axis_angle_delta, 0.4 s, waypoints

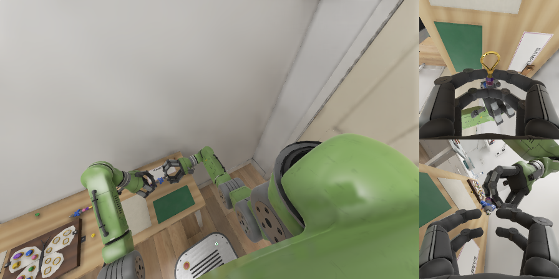R 496 1 125, -3 100 0, 43 2 90, 22, tips 18 -19 131, 18 19 131, -18 19 130, -18 -18 130. L 475 66 135, 1 -44 -90, 100 2 0, 6, tips 18 12 131, 18 -10 131, -18 -6 129, -18 6 129. Base. Camera 101 -39 797, 56 -32 -76, -50 -87 0

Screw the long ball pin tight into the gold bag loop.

right position: -0.2 0.0 1.6; rotation: 0.03 -1.00 0.00 55.0; gripper: 2.2; thumb: 0.0 0.0 -0.1; index: 0.0 0.0 -0.1; middle: 0.0 0.0 0.0; ring: 0.0 0.0 0.0
left position: 0.0 0.0 0.0; gripper: 0.0; thumb: 0.0 -0.9 -0.6; index: 0.0 1.6 -1.1; middle: 0.0 1.1 -0.8; ring: 0.0 -1.1 -0.8
base: 0.0 0.0 0.0
